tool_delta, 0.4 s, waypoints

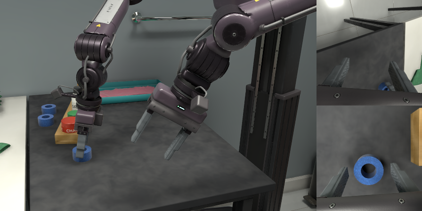R -206 452 874, -18 98 -1, -7 0 100, 74. L -4 326 644, -49 87 -2, -87 -49 -4, 70. Base. Camera 487, 1 35 94, 100 -2 0

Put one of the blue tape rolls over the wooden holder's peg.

R498500509500500500473 L500500500 B500500500
